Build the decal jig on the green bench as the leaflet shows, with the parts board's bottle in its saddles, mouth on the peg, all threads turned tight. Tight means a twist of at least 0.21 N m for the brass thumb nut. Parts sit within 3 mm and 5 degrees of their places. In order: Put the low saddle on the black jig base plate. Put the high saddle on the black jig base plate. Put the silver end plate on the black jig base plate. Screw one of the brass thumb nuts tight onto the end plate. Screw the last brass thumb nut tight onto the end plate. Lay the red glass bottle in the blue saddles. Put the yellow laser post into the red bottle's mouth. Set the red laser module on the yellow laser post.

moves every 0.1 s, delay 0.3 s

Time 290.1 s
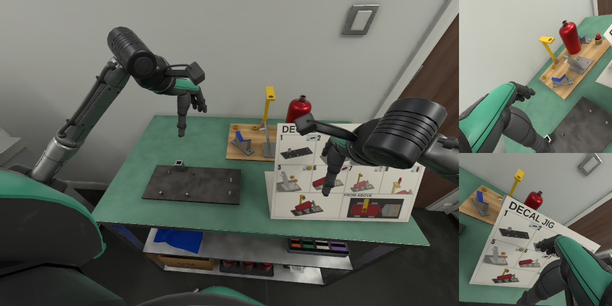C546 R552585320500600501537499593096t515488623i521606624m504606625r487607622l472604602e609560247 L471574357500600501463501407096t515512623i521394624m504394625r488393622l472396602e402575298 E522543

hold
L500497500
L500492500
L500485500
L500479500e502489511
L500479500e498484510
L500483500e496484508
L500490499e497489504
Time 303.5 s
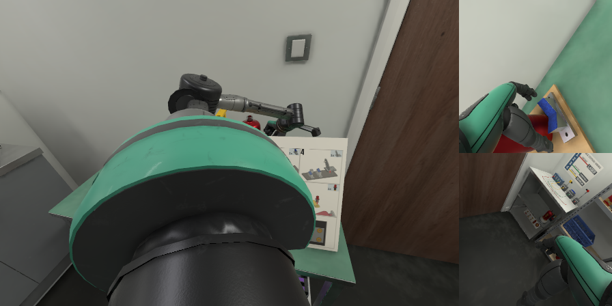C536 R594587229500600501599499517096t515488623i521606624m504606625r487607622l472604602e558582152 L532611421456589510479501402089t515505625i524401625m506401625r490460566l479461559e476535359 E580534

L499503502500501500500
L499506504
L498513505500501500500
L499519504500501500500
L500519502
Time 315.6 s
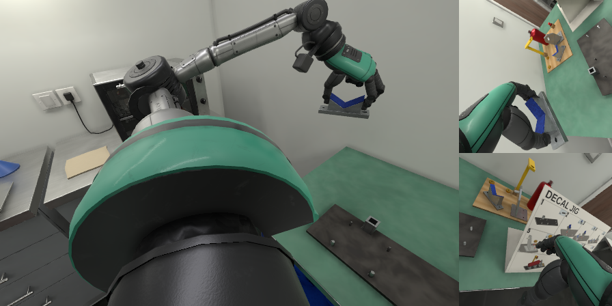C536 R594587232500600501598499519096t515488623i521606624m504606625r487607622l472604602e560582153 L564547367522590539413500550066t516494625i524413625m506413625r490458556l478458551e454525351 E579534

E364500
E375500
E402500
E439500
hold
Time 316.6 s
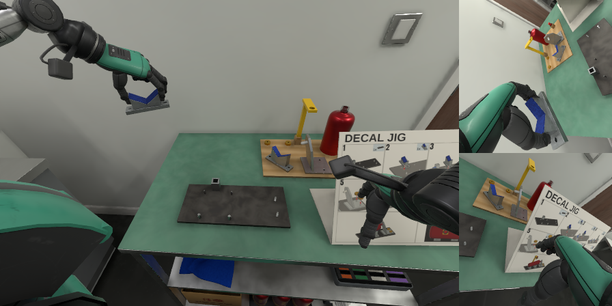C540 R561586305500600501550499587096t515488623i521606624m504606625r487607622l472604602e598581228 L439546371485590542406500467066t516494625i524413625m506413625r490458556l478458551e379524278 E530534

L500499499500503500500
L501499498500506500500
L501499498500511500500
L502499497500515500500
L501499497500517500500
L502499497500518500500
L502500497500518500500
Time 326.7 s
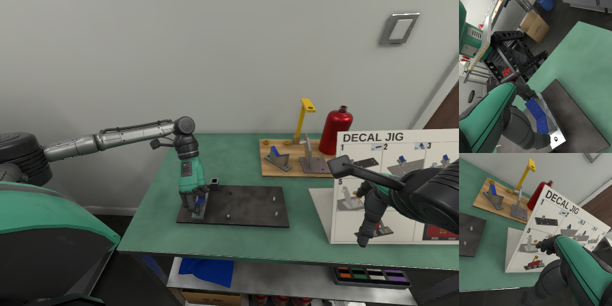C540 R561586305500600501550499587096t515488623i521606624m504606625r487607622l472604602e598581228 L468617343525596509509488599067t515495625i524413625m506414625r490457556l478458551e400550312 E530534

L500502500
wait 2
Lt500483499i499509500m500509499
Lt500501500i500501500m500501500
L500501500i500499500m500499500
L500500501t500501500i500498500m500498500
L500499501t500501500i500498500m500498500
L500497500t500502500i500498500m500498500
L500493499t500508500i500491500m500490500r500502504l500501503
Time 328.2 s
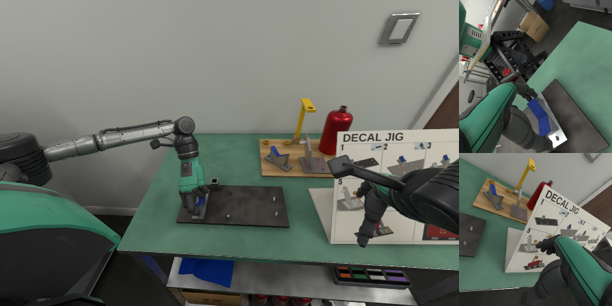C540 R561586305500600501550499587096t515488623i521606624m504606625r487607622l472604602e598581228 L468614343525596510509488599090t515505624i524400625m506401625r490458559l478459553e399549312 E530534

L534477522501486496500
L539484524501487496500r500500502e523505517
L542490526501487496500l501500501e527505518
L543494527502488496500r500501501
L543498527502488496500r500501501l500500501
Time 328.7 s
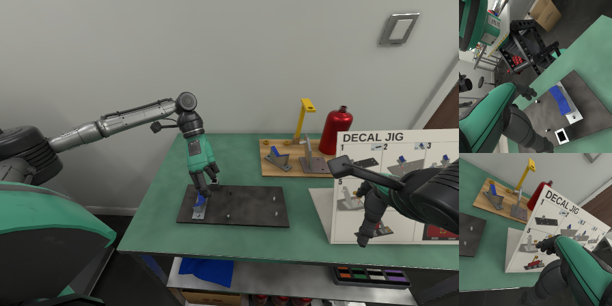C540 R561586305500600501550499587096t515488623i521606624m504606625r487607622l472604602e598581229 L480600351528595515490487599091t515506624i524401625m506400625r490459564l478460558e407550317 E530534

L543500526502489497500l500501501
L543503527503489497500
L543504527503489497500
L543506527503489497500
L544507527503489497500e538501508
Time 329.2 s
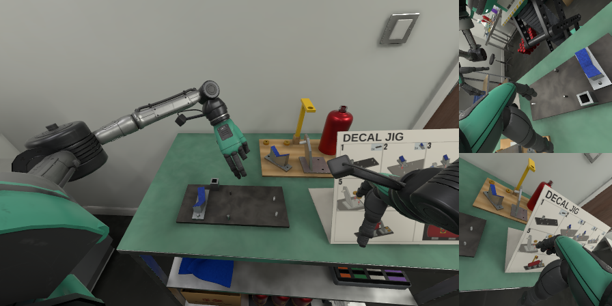C540 R561586305500600501550499587096t515488623i521606624m504606625r487607622l472604602e598581228 L502598365530593522470487594091t515506624i524401625m506400625r490460566l479461559e424554326 E530534

L544508527503488497500
L543509527504488497500
L542510527504488497500
L540509526504488497500
L532506520504490497500
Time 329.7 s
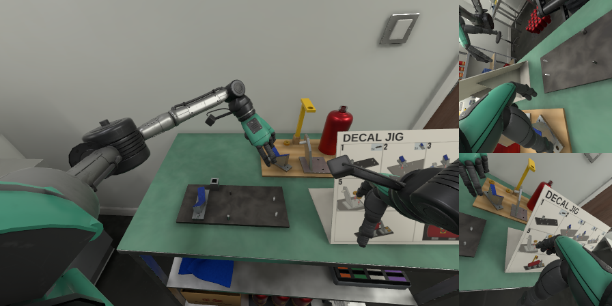C540 R561586305500600501550499587096t515488623i521606624m504606625r487607622l472604602e598581228 L525601379529591531451486586091t515506624i524401625m506400625r490460566l479461559e445555330 E530534

L521504513503493498500
L510502507
hold
hold
hold
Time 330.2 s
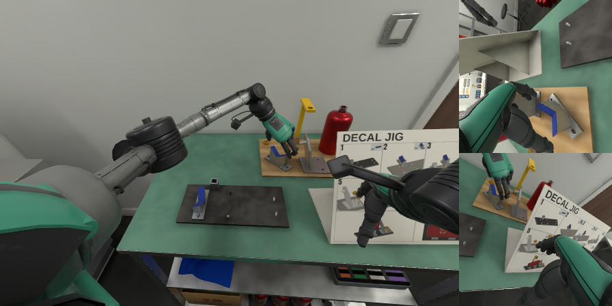C540 R561586305500600501550499587096t515488623i521606624m504606625r487607622l472604602e598581228 L540604389526588539437485576091t515506624i524401625m506400625r490460566l479461559e461555329 E530534

L498506502501499500500t500497500i500503500m500503500
L497512503t500495500i500505500m500505500
L497517502t499495500i500505500m500505500
L499518500t499496500i500505500m500505500
L500516500t500495500i500505500m500505500
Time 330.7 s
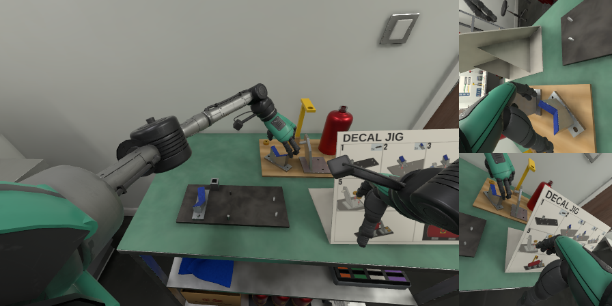C540 R561586305500600501550499587096t515488623i521606624m504606625r487607622l472604602e598581228 L540606390526588541436484575087t516504625i524403625m506402625r490460566l479461559e461556329 E530534

L500511500i500505500m500505500
L500507500t500496500i500501500m500505500
Lt500496500i500499500m500505500
L499502500t500501500i500501500m500501500
Lt500489500i499507500m500505499r500500499l500500499
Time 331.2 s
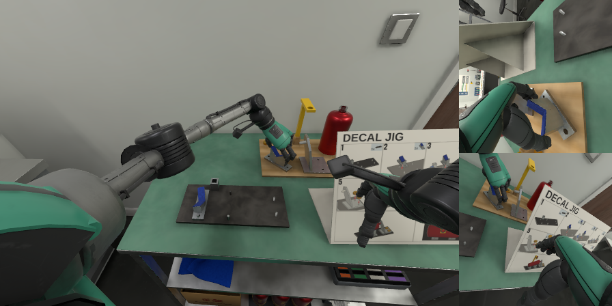C540 R561586305500600501550499587096t515488623i521606624m504606625r487607622l472604602e598581228 L540614390526588541436484575073t515497625i524410625m506410625r490460566l479461559e462558327 E530534

Lt501476499i499513500m500511499r500500497l501500497
Lt502466496i499517500m500516498
Lt502468496r500500497l501499497
Lt502467495i499518499m500517497r500500497
L500496500r500500497l500500498
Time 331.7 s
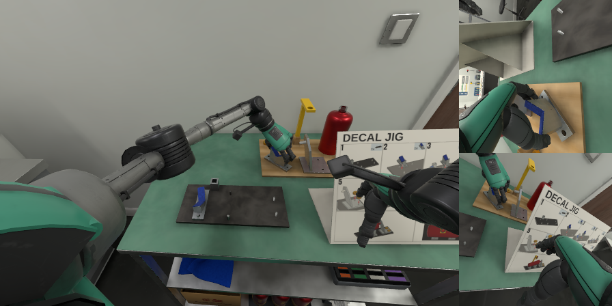C540 R561586305500600501550499587096t515488623i521606624m504606625r487607622l472604602e598581228 L540614390526587541436484575068t515494625i523411625m506412625r490460564l479461557e462558327 E530534

L500492500r500500497l500500498
L501488500
L501486499t501468495r500499497l500499498
L500489499
hold
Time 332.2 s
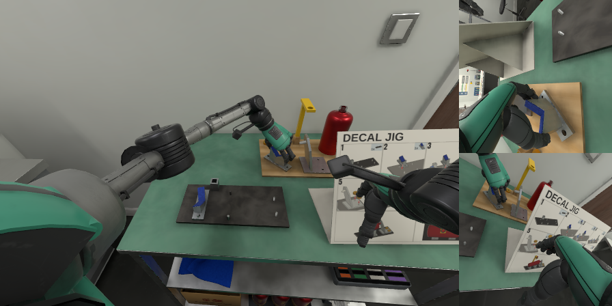C540 R561586305500600501550500587096t515488623i521606624m504606625r487607622l472604602e598581228 L539613390526588541436484575067t516493625i524411625m507412625r491460560l479460554e462558328 E530534

Lr499499499l500499499
hold
L500498500
L500495502500497500500r500499499l500499499
L499492506500494500500e497494502
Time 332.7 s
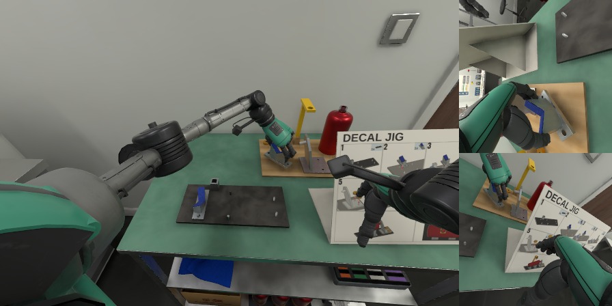C540 R561586305500600501550499587096t515488623i521606624m504606625r487607622l472604602e598581228 L540610390526588541436484575067t515493625i524411625m507412625r490459557l478459552e461557328 E530534

L497487512500489500500e495491503
L495483517500485500500
L494480519500482500500
L494479519500482500500
L494478520500481500500
L494477521500481500500
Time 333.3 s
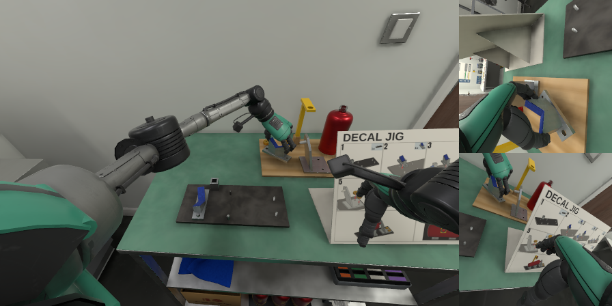C540 R561586305500600501550500587096t515488623i521606624m504606625r487607622l472604602e598581228 L538604396519588544424484563067t515493625i524411625m507412625r490458556l478458551e460553329 E530534

L494476520500481500500
L493473518500482500500
L492471517500482500500
L490470515500482500500
L490469511500482501500
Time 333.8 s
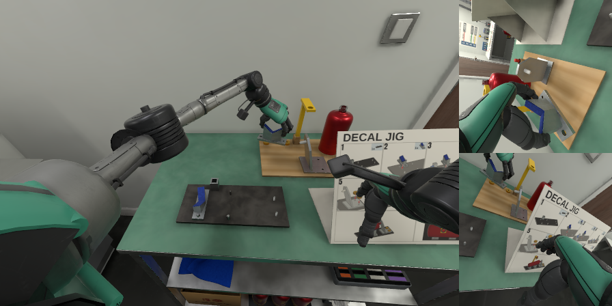C540 R561586305500600501550499587096t515488623i521606624m504606625r487607622l472604602e598581228 L534594406503588547407485535067t515493625i524411625m507412625r490458556l478458551e460547330 E530534

L490469507500481501500
L490471501499482501500
L490472497499482500500e486484502
L490473492499482501500
L490475487499482501500
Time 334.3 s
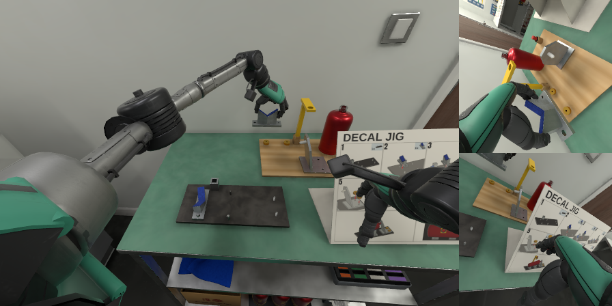C540 R561586305500600501550499587096t515488623i521606624m504606625r487607622l472604602e598581228 L529579412487588545401484503067t515493625i524411625m507412625r490458556l478458551e458540331 E530534

L490479482499482501500
L490481479499482501500
L489484475499482501500
L489487471499482501500
L489490468499482501500
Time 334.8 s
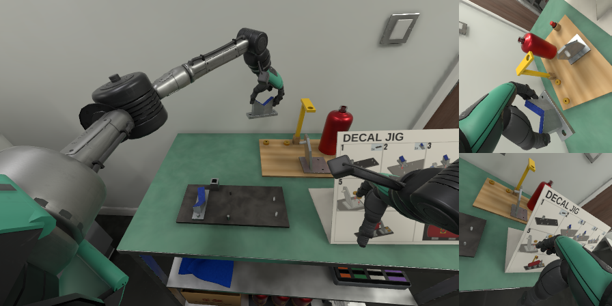C540 R561586305500600501550500587096t515488623i521606624m504606625r487607622l472604602e598581228 L523567406474589537405483473067t515493625i524411625m507412625r490458556l478458551e449534332 E530534

L489494466499483501500
L488499464499483501500e484495498
L487503462499482501500e486495498
L486507461499482501500
L485512460499482501500
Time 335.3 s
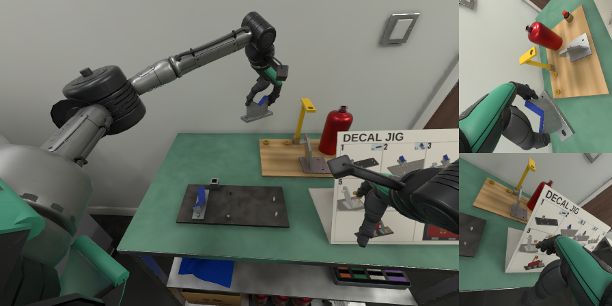C540 R561586305500600501550500587096t515488623i521606624m504606625r487607622l472604602e598581228 L517563391463589526418482446067t515493625i524411625m507412625r490458556l478458551e440531331 E530534

L484519460500482501500
L484524461501481501500
L484528463501482501500
L484532464501482500500e494510499
L484535466501483500500e495510499
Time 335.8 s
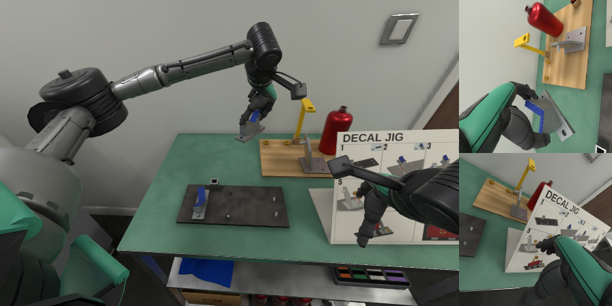C540 R561586305500600501550500587096t515488623i521606624m504606625r487607622l472604602e598581228 L509569371456589514439482423067t515493625i524411625m507412625r490458556l478458551e432533330 E530534

L484538469501483500500e496513499
L484539472501483500500e497515499
L483540473501483500500e498515499
L482539475500484500500
L482536479500485500500
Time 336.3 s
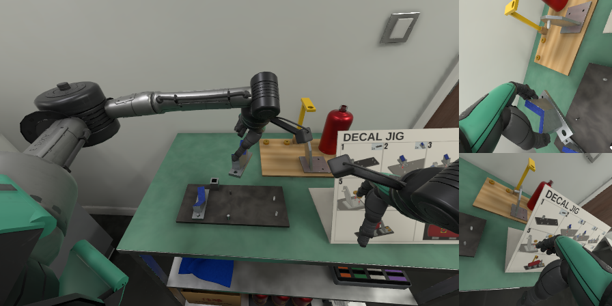C540 R561586305500600501550499587096t515488623i521606624m504606625r487607622l472604602e598581228 L501587353454589503465485407067t515493625i524411625m507412625r490458556l478458551e429539329 E530534

L485528484500488500500
L489518489500492500500
L494508494500496500500
hold
L500499500
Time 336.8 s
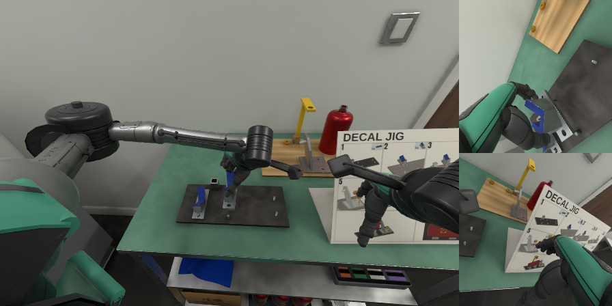C540 R561586305500600501550499587096t515488623i521606624m504606625r487607622l472604602e598581228 L493604342456589492489486402067t515493625i524411625m507412625r490458556l478458551e426546328 E530534

hold
hold
L501502500
L502505500500500501500
L503509499
L502509499
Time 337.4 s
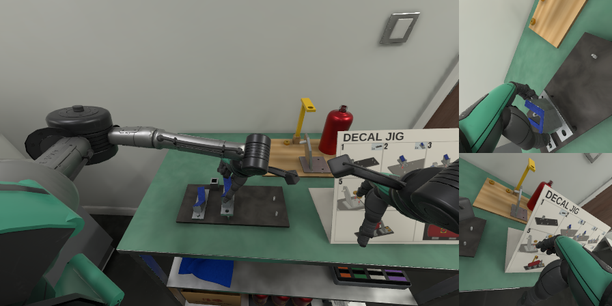C540 R561586305500600501550499587096t515488623i521606624m504606625r487607622l472604602e598581228 L491606341456589491491486401067t515493625i524411625m507412625r490458556l478458551e426547328 E530534

L501508499
L500505500
hold
L500500500
hold
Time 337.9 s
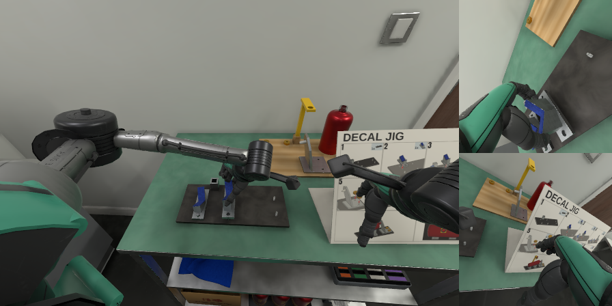C540 R561586305500600501550499587096t515488623i521606624m504606625r487607622l472604602e598581228 L492611341455589491492486401067t515494624i524411625m507412625r490458556l478458551e428549328 E530534

hold
L500502500
L500505500
L500506500
L500505500
L500503500
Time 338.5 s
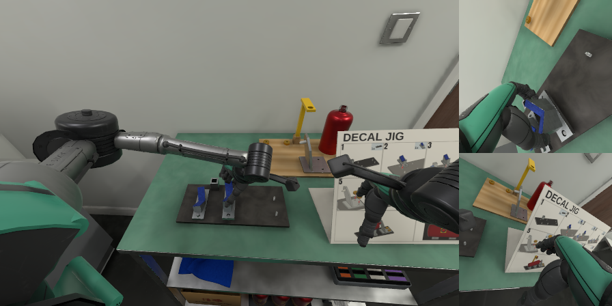C540 R561586305500600501550499587096t515488623i521606624m504606625r487607622l472604602e598581228 L492612341455589491492486401067t515494624i524411625m507412625r490458556l478458551e428549328 E530534

hold
hold
hold
Lt501483499i500509500m499508499
Lt500499500i500499500m500500501
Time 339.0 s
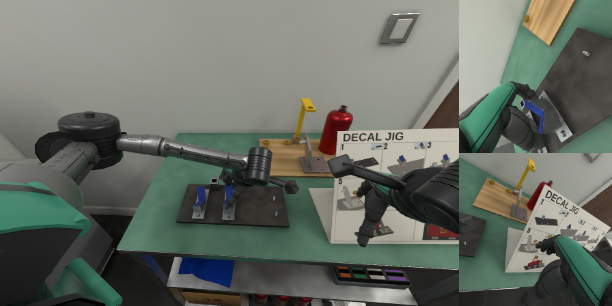C540 R561586305500600501550499587096t515488623i521606624m504606625r487607622l472604602e598581228 L492614341455589491492486401070t515496624i524410625m506412625r490458556l478458551e428550328 E530534

L500500500t500501500m500499500
L500499500t500501500i500498500m500498500
L500498500t500501500i500498500
L499496500t500502500i500497500m500498500
L499490500t500508500i500493500m500492500r500500503l501502502
L500483500t500507500i500495500m500493500r500501504l500501503
L501478500t500504500r500503505l501502506
L500478500r500501505l500501504e499489501
L500486499r500500504
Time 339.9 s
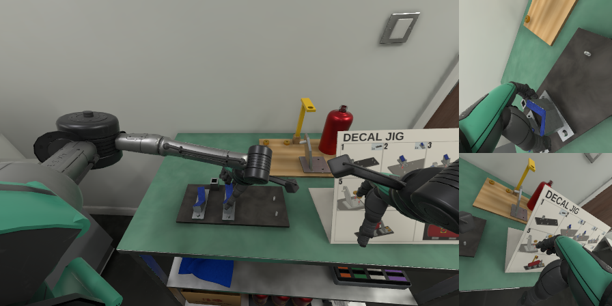C540 R561586305500600501550499587096t515488623i521606624m504606625r487607622l472604602e598581228 L492611341455589491492486401083t515502624i524404625m506405625r490458558l478459552e428549328 E530534

Lr500499503l500500502
Lr500500502
Lr500500502l500500502
Lt500497500i500503500m500503500l501501502
L501499500501502500500t500491500i500509500m500509500
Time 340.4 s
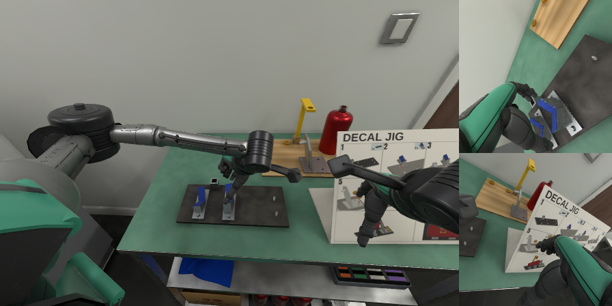C540 R561586305500600501550499587096t515488623i521606624m504606625r487607622l472604602e598581228 L492604341455589491492486401086t515504624i524403625m506403625r490460565l478460558e427546328 E530534

L502499501502505500500t500488500i500513500m500512500
L504499501504510500500t500488500i500512500m500512500
L505499501505514500500t500488500i500512500m500512500
L506498501506516500500t500489500i500512500m500512500
L506497501506517500500t500490500i500511500m500512500
L507497502507517500500t500491500i500505500m500505500
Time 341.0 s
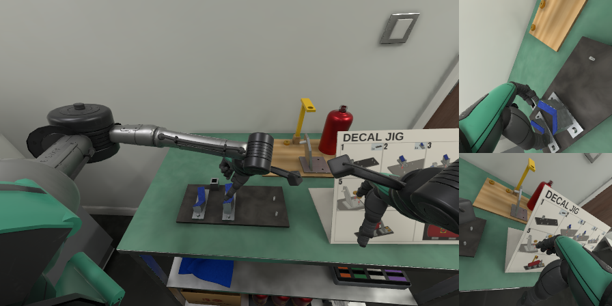C540 R561586305500600501550499587096t515488623i521606624m504606625r487607622l472604602e598581228 L493604342455589499482489402058t515491624i524418625m506417625r490459566l479461560e427546328 E530534

L509497503507517499500t500497500i500503500m500504500
L511497504506517498500t500497500
L512497505506516498500i500502500
L513496506506516498500t501489498i499506499m500505499r500500498l500499498
L515496507506517498500t500498500i500501500m500501500r500501500l500499500e493494498
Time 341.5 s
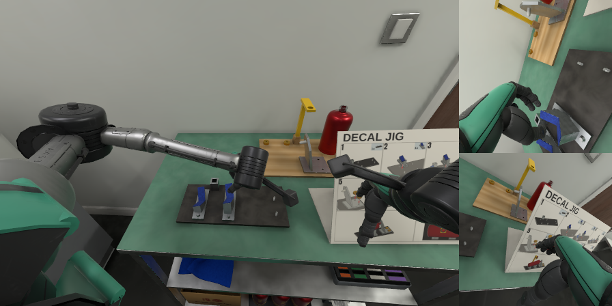C540 R561586305500600501550499587096t515488623i521606624m504606625r487607622l472604602e598581228 L498603344458588522454500411034t515478624i524430625m506430625r490459566l479461560e423545327 E530534

L516494508506517497500t500501500i500499500m500499500
L517494509506516497500r500500501l500500501
L518494509505516496500
L520493511505516496500
L521492512505516496500
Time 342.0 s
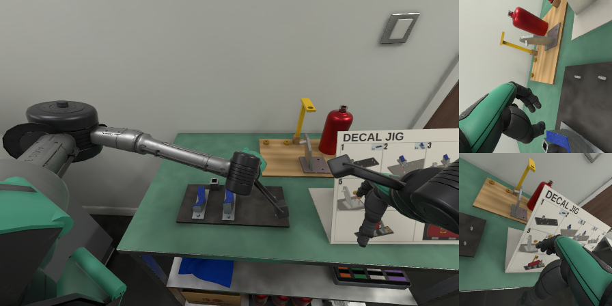C540 R561586305500600501550499587096t515488623i521606624m504606625r487607622l472604602e598581228 L506600348471586542431511429028t515474624i524432625m506432625r490460566l479460560e420543326 E530534

L523492512505516496500
L524492513504516495500
L526492514504516495500
L527491516504516495500
L528491516504517494500e505495502
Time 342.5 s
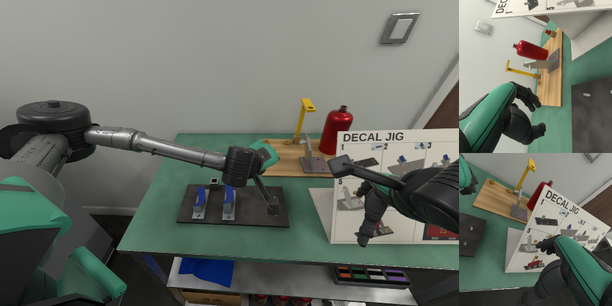C540 R561586305500600501550499587096t515488623i521606624m504606625r487607622l472604602e598581228 L517597354489583555415521452030t515475624i524431625m506431625r490460566l479461560e418543325 E530534

L528491517504517494500e504497502
L528492517504516494500e508499503
L529494517503516494500e510501504
L530494517503516494500e515499506
L530495518502516494500
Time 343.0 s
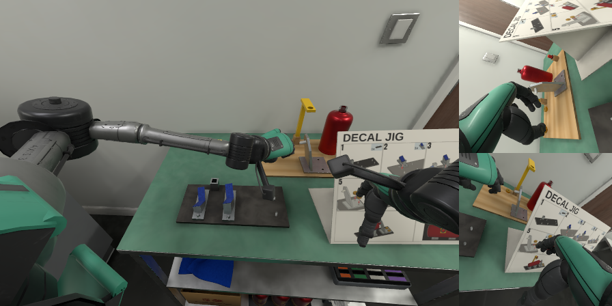C540 R561586305500600501550499587096t515488623i521606624m504606625r487607622l472604602e598581228 L532592363513578561407531480030t515475624i524431625m506431625r490460566l479461560e421542326 E530534

L530497518502516494500
L530498518502516493500
L527500517502515493500
L521501513501512495500
L514501509500508497500
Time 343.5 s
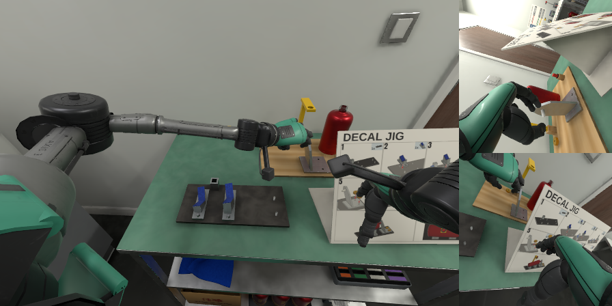C540 R561586305500600501550499587096t515488623i521606624m504606625r487607622l472604602e598581228 L548590371537573557409540508030t515475624i524431625m506431625r490460566l479461560e430541329 E530534

L508500504500504498500
hold
hold
hold
R500498500 L500501500
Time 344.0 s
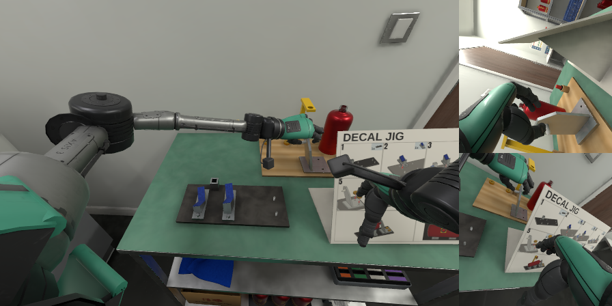C540 R561586305500600501550499587096t515488623i521606624m504606625r487607622l472604602e598581228 L557590376550570551414545523030t515475624i524431625m506431625r490460566l479461560e436543330 E530534

R500495500e494501499 Le501501499
R500490500e489500498 L500501500e502499497
R499485499e488496497 Le503498496
R499483499e489492497 Le503498495
R500482500e489489497 Le503498494
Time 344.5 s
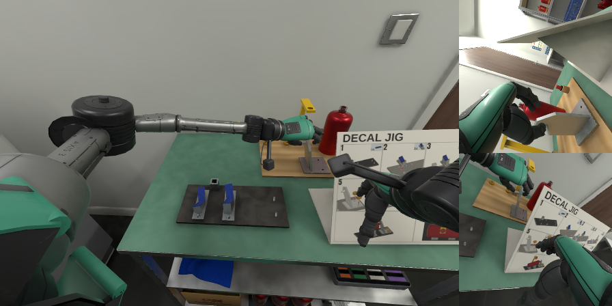C539 R561586306500600501550499587096t515488623i521606624m504606625r487607622l472604602e596583229 L557592376550569552414545523030t515475624i524431625m506431625r490460566l479461560e437545330 E530534

R500481500e489488497 Le504497494
R500482500e489488497 L500501500e504497494
R499485500e489491497 L500500500e503497494
R500488500e490494498 Le503497495
R500492500e490499499 L500499500
